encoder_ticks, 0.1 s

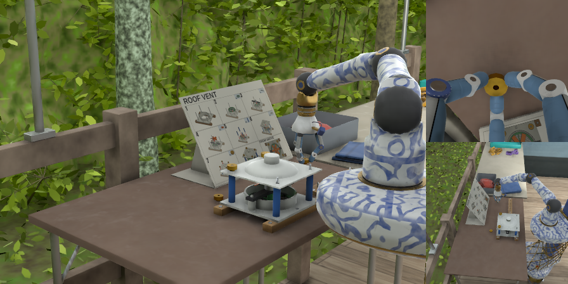R joints -91 -78 -118 68 -67 69 -41, 349 -512 43, 0 -1 -100, 98 21 0, 23, tips 0 -20 146, 16 9 146, -16 9 146. Torso joints 580. Base. Camera 44 1471 665, 29 -92 -27, -95 -30 0
1016,1162,701,2817,1286,2838,1581,23,0,-20,146,16,9,146,-16,9,146,580,0,0,2048

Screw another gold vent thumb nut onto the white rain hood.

1057,1205,734,2914,1280,2847,1466,7,0,-13,143,7,4,142,-7,4,142,580,0,0,2048
